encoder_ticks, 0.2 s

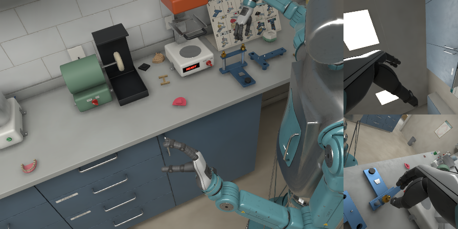R joints -32 70 63 70 104 -104 -80, 254 -634 1086, 0 1 -100, 63 78 1, 35, tips 15 20 125, 24 70 125, 7 71 125. L joints 4 7 -2 119 3 21 -2, 498 217 1237, 97 -6 22, 23 9 -97, 96, tips 15 12 123, 21 -106 124, 4 -106 125. Torso joints 386. Base. Camera 328 694 1899, 19 -68 -71, -98 -13 -14
1681,2840,2767,2842,3230,870,1134,35,15,20,125,24,70,125,7,71,125,2097,2130,2023,3399,2079,2290,2031,96,15,12,123,21,-106,124,4,-106,125,386,0,0,2048

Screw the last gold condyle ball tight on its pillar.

1684,2838,2730,2825,3230,887,1097,33,15,22,125,24,70,126,7,71,126,2097,2129,2023,3399,2079,2290,2031,96,15,12,123,21,-106,124,4,-106,125,386,0,0,2048
